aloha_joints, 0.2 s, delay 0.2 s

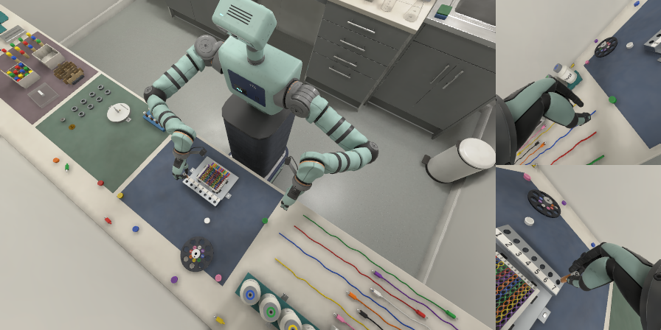R joints 78 33 -58 100 80 -111 106, 537 -18 121, -3 0 -100, 100 6 -3, 6, tips 13 29 104, 20 45 105, 5 50 105. L joints 4 78 26 129 102 -104 70, 403 399 191, 0 0 -100, -100 -9 0, 7, tips 13 -25 104, 13 -53 106, 6 -37 62. Torso joints 238. Base. Camera 629 411 1012, -30 -24 -92, -59 81 -2
[0.068, 1.357, 0.453, 2.246, 1.789, -1.812, 1.229, 0.09, 0.013, -0.025, 0.104, 0.013, -0.053, 0.106, 0.006, -0.037, 0.062, 1.365, 0.582, -1.008, 1.741, 1.405, -1.930, 1.859, 0.07, 0.013, 0.029, 0.104, 0.020, 0.045, 0.105, 0.005, 0.050, 0.105, 0.238, 0.000, 0.000, 0.000]

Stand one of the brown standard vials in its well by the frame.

[0.068, 1.357, 0.454, 2.248, 1.790, -1.812, 1.231, 0.09, 0.013, -0.025, 0.104, 0.012, -0.053, 0.105, 0.006, -0.037, 0.063, 1.340, 0.491, -1.055, 1.626, 1.293, -1.869, 1.875, 0.00, 0.013, 0.034, 0.103, 0.020, 0.044, 0.104, 0.005, 0.046, 0.104, 0.238, 0.000, 0.000, 0.000]
